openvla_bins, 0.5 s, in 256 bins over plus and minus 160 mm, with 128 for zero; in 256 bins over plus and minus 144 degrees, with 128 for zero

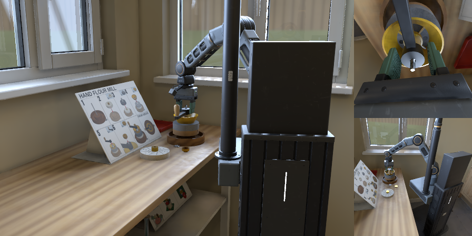R 40 -36 1711, 1 98 22, -91 -8 41, 50. Base. Camera 1274, 0 -97 -22

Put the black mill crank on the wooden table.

128 129 128 128 128 128 76 128 128 128
